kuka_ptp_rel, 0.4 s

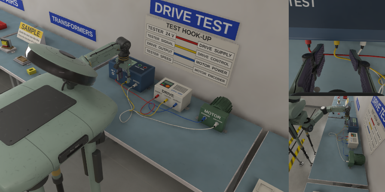R joints -65 106 82 79 -103 -98 -16, 762 231 89, 4 0 -100, -1 -100 0, 55. Torso joints 581. Base. Camera -371 -671 1053, 67 44 -60, 58 -81 5

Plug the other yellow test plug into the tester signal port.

PTP_REL {A1 -8.11, A2 2.46, A3 -5.25, A4 8.90, A5 -3.91, A6 -3.00, A7 -2.64}
GRIP(59.6)
